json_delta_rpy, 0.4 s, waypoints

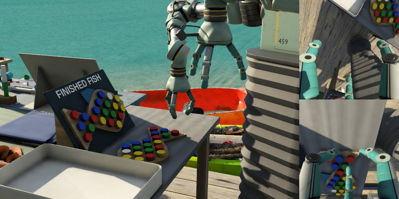R 250 -397 89, 0 0 -100, -3 100 0, 59, tips 0 -37 147, 32 18 147, -33 19 147. L 453 -7 340, 0 0 -100, 0 -100 0, 142, tips 0 82 147, 71 -41 147, -71 -41 147. Base. Camera 1198 739 601, -56 -78 -30, -81 58 -1

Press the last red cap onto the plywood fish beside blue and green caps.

{"right": {"position": {"x": -53.1, "y": -38.3, "z": 21.8}, "rotation": {"roll": 0.0, "pitch": 0.1, "yaw": 0.0}, "grip": 0.42, "thumb": {"thumb_x": 0.0, "thumb_y": -0.4, "thumb_z": 0.1}, "index": {"index_x": 0.1, "index_y": -0.2, "index_z": -0.4}, "middle": {"middle_x": -0.2, "middle_y": 0.2, "middle_z": -0.1}}, "left": {"position": {"x": -0.9, "y": -0.1, "z": 0.2}}, "base": {"forward": -0.1, "left": 0.1, "turn_left": 0.0}}
